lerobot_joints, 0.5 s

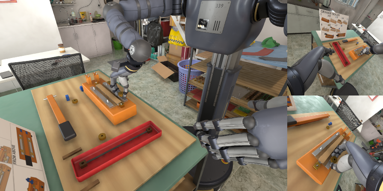R joints 86 21 -106 99 68 -107 155, 499 -133 97, 1 0 -100, 24 -97 0, 23, tips 14 26 124, 24 63 125, 6 65 125, -10 43 56, -22 42 51. L joints 34 50 -7 86 102 -89 20, 517 298 255, -36 -74 -57, -93 31 18, 96, tips 15 12 123, 21 -106 124, 4 -106 125, -13 -107 122, -28 -104 102. Torso joints 730. Base. Camera 766 371 441, -51 -67 -54, -78 63 -3
{"right_j1.pos": 85.7, "right_j2.pos": 20.7, "right_j3.pos": -105.8, "right_j4.pos": 98.7, "right_j5.pos": 67.7, "right_j6.pos": -107.5, "right_j7.pos": 155.4, "right_grip.pos": 24, "right_thumb_x.pos": 14.1, "right_thumb_y.pos": 26.0, "right_thumb_z.pos": 124.3, "right_index_x.pos": 23.8, "right_index_y.pos": 63.5, "right_index_z.pos": 124.9, "right_middle_x.pos": 6.2, "right_middle_y.pos": 65.0, "right_middle_z.pos": 124.7, "right_ring_x.pos": -10.2, "right_ring_y.pos": 42.7, "right_ring_z.pos": 56.2, "right_little_x.pos": -21.9, "right_little_y.pos": 41.6, "right_little_z.pos": 51.0, "left_j1.pos": 34.1, "left_j2.pos": 50.1, "left_j3.pos": -6.8, "left_j4.pos": 86.5, "left_j5.pos": 101.5, "left_j6.pos": -89.0, "left_j7.pos": 20.0, "left_grip.pos": 100, "left_thumb_x.pos": 15.0, "left_thumb_y.pos": 12.0, "left_thumb_z.pos": 123.1, "left_index_x.pos": 21.1, "left_index_y.pos": -105.7, "left_index_z.pos": 124.2, "left_middle_x.pos": 4.0, "left_middle_y.pos": -106.2, "left_middle_z.pos": 125.3, "left_ring_x.pos": -12.5, "left_ring_y.pos": -106.9, "left_ring_z.pos": 121.5, "left_little_x.pos": -28.1, "left_little_y.pos": -104.4, "left_little_z.pos": 102.2, "t1.pos": 730.4, "forward.pos": 0.0, "left.pos": 0.0, "turn_left.pos": 0.0}

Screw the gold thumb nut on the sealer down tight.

{"right_j1.pos": 93.5, "right_j2.pos": 34.6, "right_j3.pos": -118.0, "right_j4.pos": 118.7, "right_j5.pos": 42.2, "right_j6.pos": -77.6, "right_j7.pos": 113.8, "right_grip.pos": 29, "right_thumb_x.pos": 14.7, "right_thumb_y.pos": 24.9, "right_thumb_z.pos": 124.2, "right_index_x.pos": 23.6, "right_index_y.pos": 68.0, "right_index_z.pos": 124.8, "right_middle_x.pos": 6.1, "right_middle_y.pos": 67.7, "right_middle_z.pos": 124.6, "right_ring_x.pos": -10.2, "right_ring_y.pos": 40.0, "right_ring_z.pos": 61.5, "right_little_x.pos": -21.9, "right_little_y.pos": 40.6, "right_little_z.pos": 54.5, "left_j1.pos": 33.7, "left_j2.pos": 50.0, "left_j3.pos": -6.7, "left_j4.pos": 86.5, "left_j5.pos": 101.4, "left_j6.pos": -88.8, "left_j7.pos": 19.7, "left_grip.pos": 100, "left_thumb_x.pos": 15.0, "left_thumb_y.pos": 12.0, "left_thumb_z.pos": 123.1, "left_index_x.pos": 21.1, "left_index_y.pos": -105.6, "left_index_z.pos": 124.2, "left_middle_x.pos": 4.0, "left_middle_y.pos": -106.2, "left_middle_z.pos": 125.3, "left_ring_x.pos": -12.6, "left_ring_y.pos": -106.9, "left_ring_z.pos": 121.5, "left_little_x.pos": -28.2, "left_little_y.pos": -104.4, "left_little_z.pos": 102.2, "t1.pos": 733.8, "forward.pos": 0.0, "left.pos": 0.0, "turn_left.pos": 0.0}
